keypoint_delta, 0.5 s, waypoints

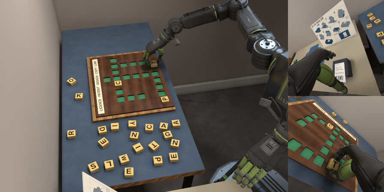R 55 959 1201, 0 100 0, -98 0 -19, 29, tips 15 25 124, 24 70 125, 6 70 125, -10 42 56, -22 42 51. L 331 794 477, -1 100 0, 85 1 53, 96, tips 15 12 123, 21 -106 124, 4 -106 125, -13 -107 122, -28 -104 102. Base. Camera 1016, 0 71 70, 100 0 0

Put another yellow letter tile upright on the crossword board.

R501510503486501499514501505t501515497i499493499m500493498r500500500l500500500 L499500500502499500502501500 B500500500
